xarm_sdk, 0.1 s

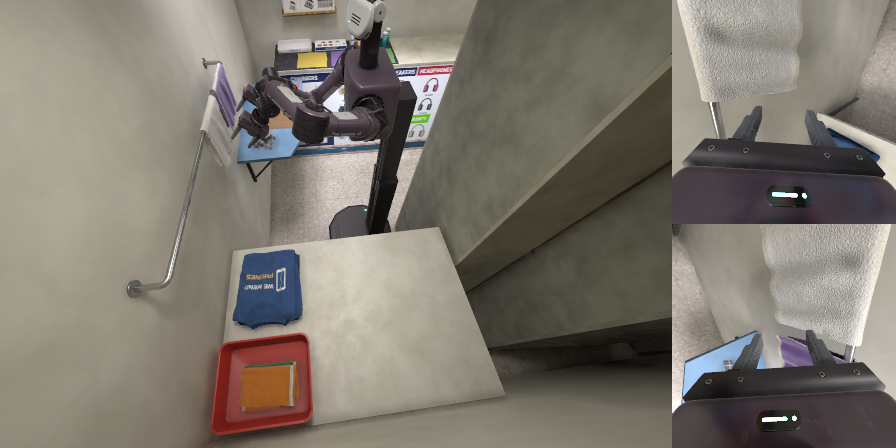R 593 -65 527, 72 0 -69, 69 0 72, 62. L 593 119 527, 72 0 -69, -69 0 -72, 62. Base. Camera 279 989 1212, -4 -52 -85, -99 11 -2
right.set_servo_cartesian([592.6, -65.1, 526.8, 133.6, -0.1, 90.2])
right.set_gripper_position(478)
left.set_servo_cartesian([592.8, 119.2, 527.1, -133.5, 0.2, -90.1])
left.set_gripper_position(479)
base.move(0.0, 0.0, 0.0)

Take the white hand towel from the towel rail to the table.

right.set_servo_cartesian([597.6, -74.4, 570.6, 129.3, 0.0, 90.2])
left.set_servo_cartesian([597.2, 109.9, 570.5, -129.3, 0.1, -89.8])
base.move(0.2, 0.1, 0.0)
